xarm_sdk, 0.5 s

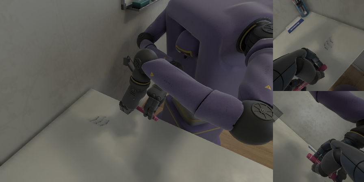R 462 252 839, 49 34 -80, 63 50 60, 12, tips 17 24 106, 26 51 107, 7 51 107. L 512 193 841, -30 -35 -89, -73 -52 45, 7, tips 17 -28 105, 26 -51 106, 7 -52 106. Camera 631 592 1295, -23 -70 -68, -96 28 4
right.set_servo_cartesian([462.3, 252.1, 839.1, 143.2, 1.7, 127.1])
right.set_gripper_position(123)
right.move_thumb(16.7, 23.9, 105.6)
right.move_index(26.3, 51.5, 106.9)
right.move_middle(7.2, 51.5, 106.9)
left.set_servo_cartesian([512.5, 193.0, 840.7, 153.2, -5.7, -51.6])
left.set_gripper_position(77)
left.move_thumb(16.5, -28.4, 105.1)
left.move_index(26.3, -51.5, 106.1)
left.move_middle(7.2, -51.5, 106.1)

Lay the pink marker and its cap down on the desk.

right.set_servo_cartesian([462.4, 252.0, 839.1, 143.2, 1.7, 127.1])
right.set_gripper_position(0)
right.move_thumb(20.8, 58.2, 88.2)
right.move_index(26.3, 29.0, 93.8)
right.move_middle(7.2, 39.0, 100.8)
left.set_servo_cartesian([512.4, 193.9, 841.1, 153.2, -5.7, -51.6])
left.set_gripper_position(0)
left.move_thumb(21.0, -61.2, 87.9)
left.move_index(26.3, -28.8, 93.2)
left.move_middle(7.2, -38.9, 100.2)
